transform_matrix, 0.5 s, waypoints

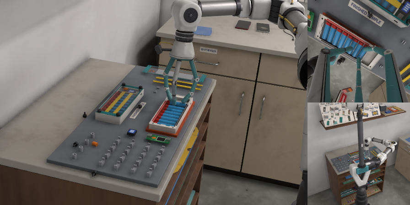R 487 -288 54, -1 14 -99, 4 -99 -14, 39, tips 0 -29 199, 21 12 199, -21 12 199. Base. Camera 109 1169 757, 27 -86 -43, -94 -33 7
matrix: 0.999 0.043 -0.007 0.487 0.044 -0.989 0.138 -0.288 -0.001 -0.138 -0.990 0.054; gripper: 0.039; thumb: 0.000 -0.029 0.199; index: 0.021 0.012 0.199; middle: -0.021 0.012 0.199
base: 0.000 0.000 0.000

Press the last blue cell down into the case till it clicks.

matrix: 0.999 0.043 -0.008 0.487 0.043 -0.989 0.139 -0.288 -0.002 -0.139 -0.990 0.042; gripper: 0.038; thumb: 0.000 -0.026 0.199; index: 0.022 0.013 0.200; middle: -0.022 0.012 0.199
